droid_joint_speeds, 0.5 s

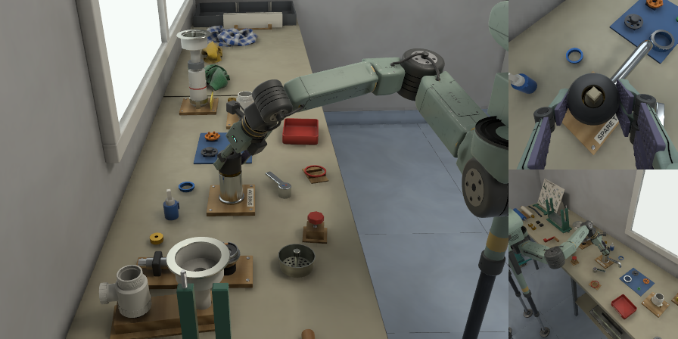R joints 92 103 -87 111 -114 79 79, 688 -386 128, 35 -50 -79, -82 -57 0, 57. Torso joints 585. Base. Camera 753 729 738, -10 -86 -50, -99 12 -2

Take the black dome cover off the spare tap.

[0.00, 0.15, 0.21, -0.12, 0.23, 0.11, -0.15, 0.61, 0.000, 0.000, 0.000, 0.000]
